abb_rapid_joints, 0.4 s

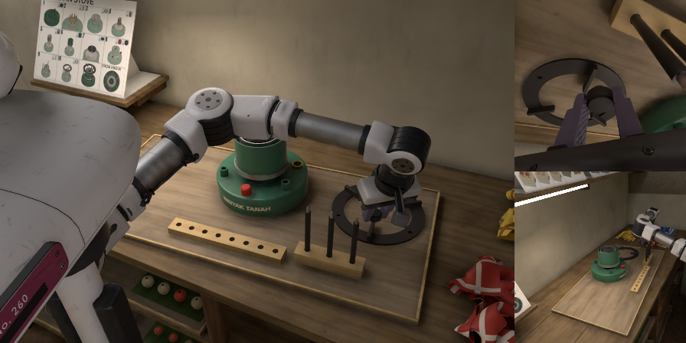R joints 22 105 96 81 90 99 53, 581 -486 126, 31 16 -94, -44 90 1, 28. Torso joints 561. Base. Camera -163 -446 779, 77 22 -60, 23 -97 -5
MoveAbsJ [21.8,104.9,96.5,81.0,90.0,98.7,53.1], vmax, fine, tool0;
g_MoveTo 28.4;
Set_torso [560.8];
Set_base [0.0,0.0,0.0];

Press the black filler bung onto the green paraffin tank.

MoveAbsJ [17.2,104.8,97.6,75.1,88.0,101.4,45.8], vmax, fine, tool0;
g_MoveTo 0.0;
Set_base [-0.1,0.1,0.0];
